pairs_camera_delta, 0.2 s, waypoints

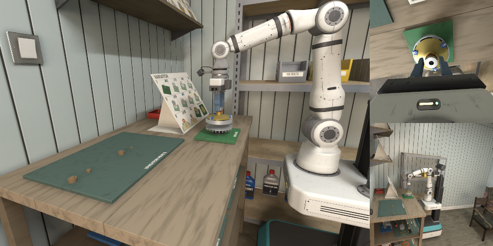R 143 -64 815, 3 97 26, 48 -24 84, 39. Base. Camera 1117, -2 -97 -26

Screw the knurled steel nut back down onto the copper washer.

position x=+0 y=+0 z=+0 rotation rx=-0.3 ry=-6.0 rz=-1.5 grip=-17 | base forward=+0 left=+0 turn_left=+0.0
